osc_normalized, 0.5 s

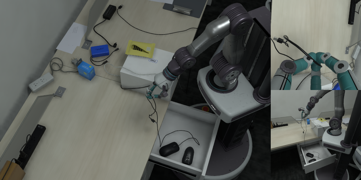R 414 -13 1017, 62 -3 -78, 36 -88 31, 0, tips 0 -5 123, 4 2 123, -4 2 124. Camera 763 677 2280, -21 -49 -84, -91 41 -2

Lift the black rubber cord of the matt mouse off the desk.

[-0.551, 0.180, -0.229, -0.019, 0.438, 0.163, 0.84, 0.000, 0.000, 0.000, 0.000, 0.000, 0.000, 0.000, 0.000, 0.000]
